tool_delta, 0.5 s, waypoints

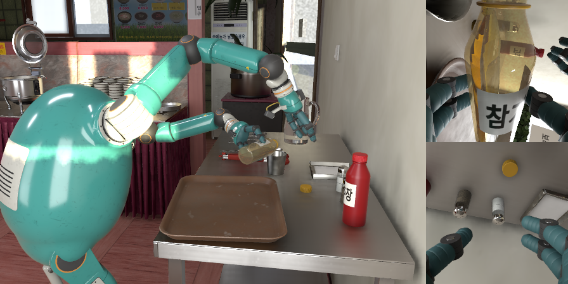R 283 284 1154, 50 86 8, -19 2 98, 55, tips 0 -37 145, 12 35 147, -12 36 147. L 156 367 1282, 52 30 -80, 22 -95 -21, 52, tips 0 35 145, 12 -33 146, -12 -34 146. Camera 480, 0 26 97, 100 0 0

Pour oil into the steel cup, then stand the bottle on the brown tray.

R500500500500500500501t500500500i500501500m500501500 L500501500500500499485t500473492i500523494m500523494
